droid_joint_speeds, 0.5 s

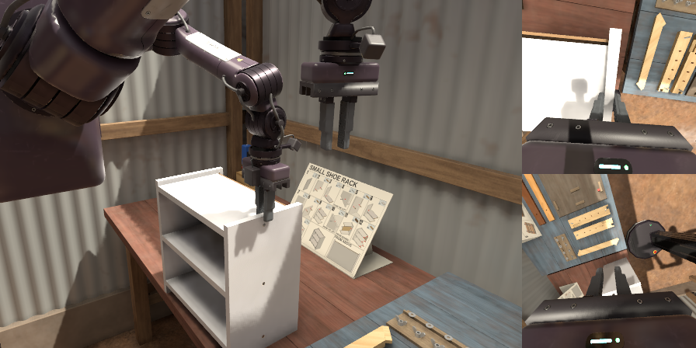R joints 145 48 -130 110 -84 33 -115, 448 -269 570, 0 1 -100, -97 25 0, 20. L joints 102 -1 -115 83 -67 15 -4, 467 -54 361, 0 0 -100, 4 -100 0, 16. Torso joints 931. Base. Camera 5 -695 711, 55 78 -31, 82 -57 1

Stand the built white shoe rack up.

[-0.01, 0.00, -0.01, -0.02, 0.00, 0.00, -0.02, 0.82, -0.02, -0.05, -0.01, -0.07, 0.00, 0.02, -0.02, 1.00, 0.000, 0.000, 0.000, 0.000]
